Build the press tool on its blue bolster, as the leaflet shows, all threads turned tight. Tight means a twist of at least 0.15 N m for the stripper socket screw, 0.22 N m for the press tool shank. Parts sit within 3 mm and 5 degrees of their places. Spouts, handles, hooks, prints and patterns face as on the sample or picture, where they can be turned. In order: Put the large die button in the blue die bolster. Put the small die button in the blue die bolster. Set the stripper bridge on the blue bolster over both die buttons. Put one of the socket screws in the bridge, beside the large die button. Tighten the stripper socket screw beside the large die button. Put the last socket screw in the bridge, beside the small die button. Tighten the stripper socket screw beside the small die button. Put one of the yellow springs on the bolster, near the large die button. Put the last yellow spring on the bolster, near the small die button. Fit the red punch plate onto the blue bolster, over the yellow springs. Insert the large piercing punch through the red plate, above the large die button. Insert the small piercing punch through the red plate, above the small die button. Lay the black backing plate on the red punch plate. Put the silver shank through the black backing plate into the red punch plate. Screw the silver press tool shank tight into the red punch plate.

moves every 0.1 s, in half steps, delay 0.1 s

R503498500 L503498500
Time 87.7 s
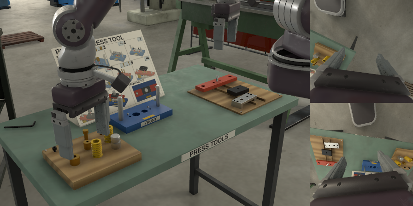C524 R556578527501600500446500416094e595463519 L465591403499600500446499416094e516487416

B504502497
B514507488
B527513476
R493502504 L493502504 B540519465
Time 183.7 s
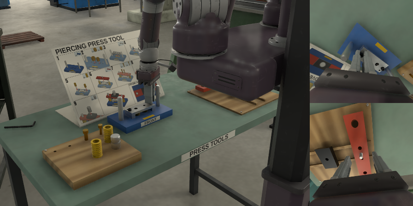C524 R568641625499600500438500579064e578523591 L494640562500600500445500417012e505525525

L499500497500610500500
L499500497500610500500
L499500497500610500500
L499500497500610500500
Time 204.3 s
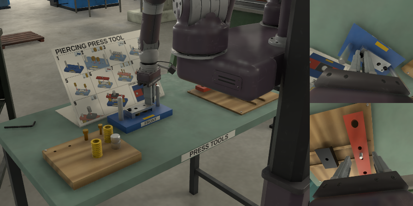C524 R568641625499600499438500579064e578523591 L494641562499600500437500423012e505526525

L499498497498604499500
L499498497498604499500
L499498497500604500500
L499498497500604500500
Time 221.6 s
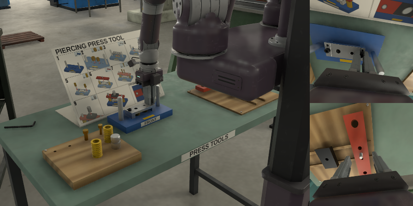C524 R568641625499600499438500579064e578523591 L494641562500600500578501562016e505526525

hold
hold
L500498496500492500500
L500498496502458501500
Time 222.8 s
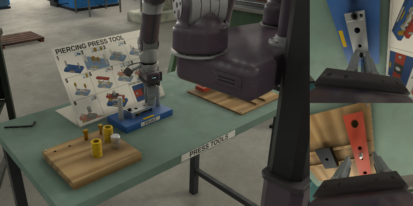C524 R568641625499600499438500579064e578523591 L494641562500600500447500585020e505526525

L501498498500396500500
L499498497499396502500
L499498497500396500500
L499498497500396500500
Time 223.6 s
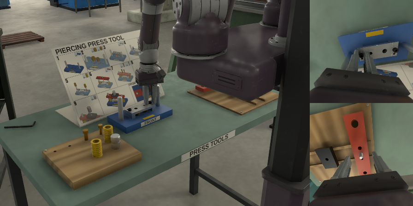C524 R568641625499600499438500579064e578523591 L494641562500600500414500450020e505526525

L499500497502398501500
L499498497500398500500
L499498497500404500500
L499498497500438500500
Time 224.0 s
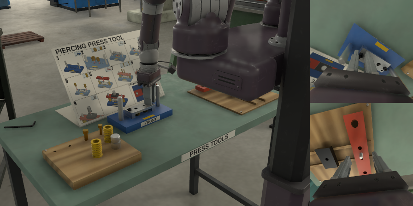C524 R568641625499600499438500579064e578523591 L494641562500600500471500404020e505526525

L501498498500478500500
L501498498
hold
L499498497500500500480
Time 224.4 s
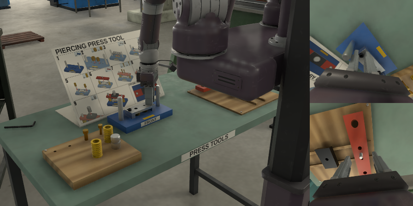C524 R568641625499600499438500579064e578523591 L494641562500600500480500402020e505526525

hold
hold
hold
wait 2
L499498497500542500500
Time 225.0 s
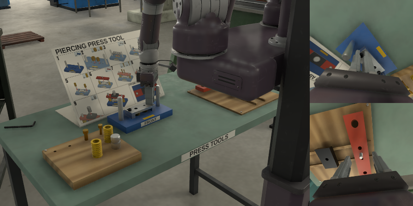C524 R568641625499600499438500579064e578523591 L494641562500600500480500402012e505526525

L499498497500584500500
L501498498500600500500
L502498497500596500500
L499498497501574498500
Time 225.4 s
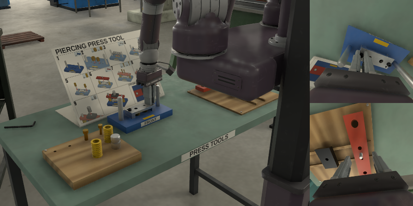C524 R568641625499600499438500579064e578523591 L494641562499600500425499434012e505526525

L499498497501550498500
L499498497500536500500
L499498497500534500500
L499498497500534500500
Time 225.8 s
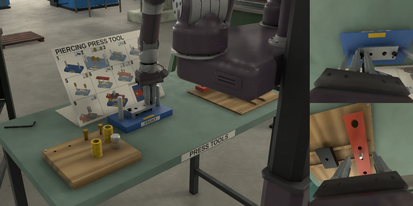C524 R568641625499600499438500579064e578523591 L494641562500600500408500461012e505526525

L499498497500534500500
L500498496500534500500
L500498496500534500500
L499498497500532500500
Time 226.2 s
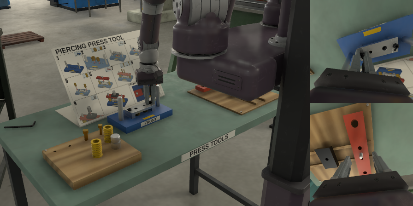C524 R568641625499600499438500579064e578523591 L494641562500600500401500485012e505526525

L501498498500532500500
L501498498500534500500
L501498498500538500500
L499498497500560500500
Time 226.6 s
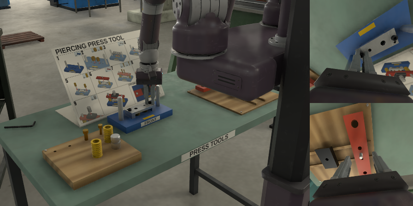C524 R568641625499600499438500579064e578523591 L494641562500600500401500511012e505526525

L499498497500582500500
L499498497501572498500
L499498497501550498500
L499498497502536501500
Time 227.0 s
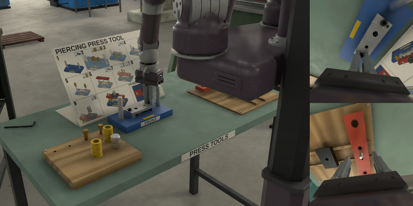C524 R568641625499600499438500579064e578523591 L494641562500600500417500556012e505526525

L499498497502534501500
L501498498500534500500
L499498497500534500500
L499498497500534500500
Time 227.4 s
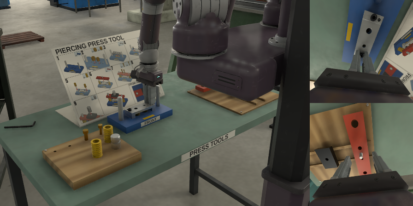C524 R568641625499600499438500579064e578523591 L494641562500600500434500575012e505526525

L499498497500532500500
L501498498500532500500
L501498498500534500500
L499498497500534500500
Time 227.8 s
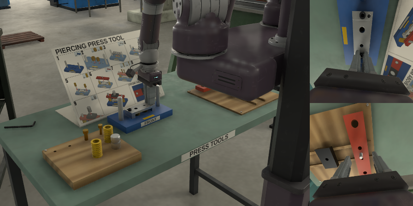C524 R568641625499600499438500579064e578523591 L494641562500600500454500589012e505526525

L499498497500532500500
L499498497502520501500
hold
hold
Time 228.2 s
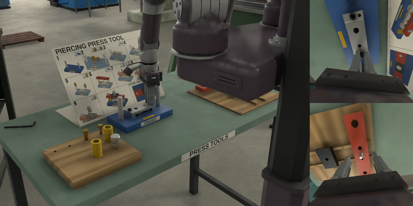C524 R568641625499600499438500579064e578523591 L494641562499600500468500595011e505526525

L499498497501500498510
L499498497501500498508
L499498497500500500500
hold
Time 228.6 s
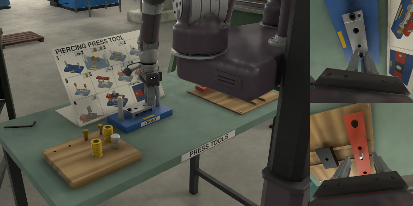C524 R568641625499600499438500579064e578523591 L494641562500600500468500595019e505526525

L502500497500492500500
L502500497500458500500
L499498497500420500500
L499498497500400500500
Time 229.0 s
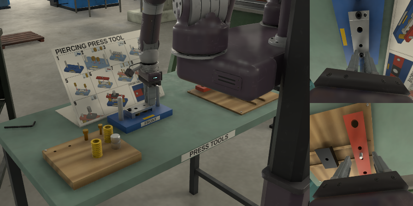C524 R568641625499600499438500579064e578523591 L494641562500600500442500581019e505526525

L499498497500396500500
L499498497500398500500
L499498497500396500500
L501498498500396500500
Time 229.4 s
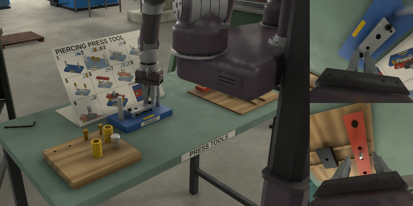C524 R568641625499600499438500579064e578523591 L494641562500600500402500518019e505526525

L501498498500396500500
L499498497500396500500
L499498497500396500500
L499498497499396502500
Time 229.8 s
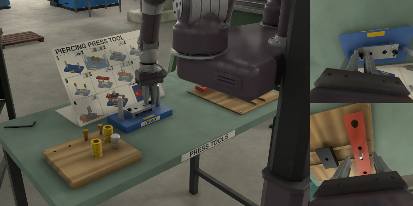C524 R568641625499600499438500579064e578523591 L494641562500600500417500444019e505526525

L501498498499396502500
L502498497502398501500
L500498496502398501500
L499498497500398500500
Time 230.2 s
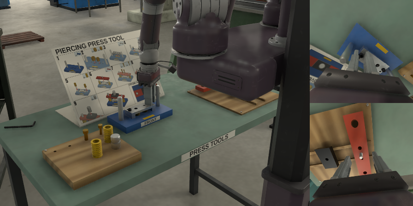C524 R568641625499600499438500579064e578523591 L494641562499600500480500402019e505526525

L499498497500398500500
L499500497502396501500
L499498497502396501500
L499498497500396500500
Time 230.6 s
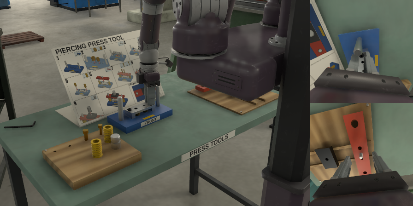C524 R568641625499600499438500579064e578523591 L494641562500600500554500416019e505526525

L499498497500406500500
L501498498500440500500
L501498498500476500500
hold
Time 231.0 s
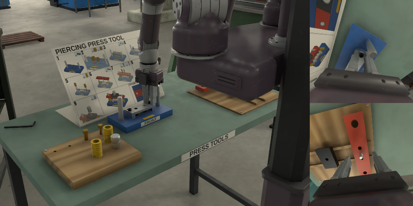C524 R568641625499600499438500579064e578523591 L494641562500600500586500448019e505526525

hold
L499498497502502501480
hold
hold
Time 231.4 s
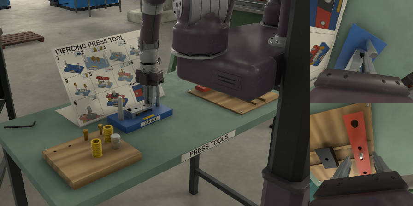C524 R568641625499600499438500579064e578523591 L494641562500600500585500448012e505526525

L499498497500500500500
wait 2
L499498497500542500500
L499498497500584500500
L499498497500600500500
L499498497500596500500
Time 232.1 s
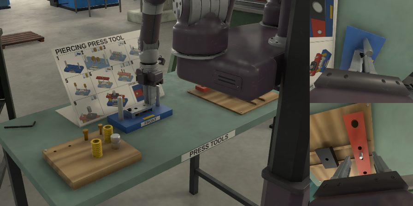C524 R568641625499600499438500579064e578523591 L494641562499600500559500420012e505526525

L501498498500574500500
L501498498500550500500
L499498497501536498500
L499498497501534498500
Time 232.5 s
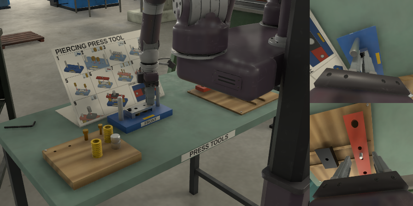C524 R568641625499600499438500579064e578523591 L494641562499600500514500401012e505526525

L499498497500534500500
L499498497500538500500
L501498498500562500500
L501498498500582500500
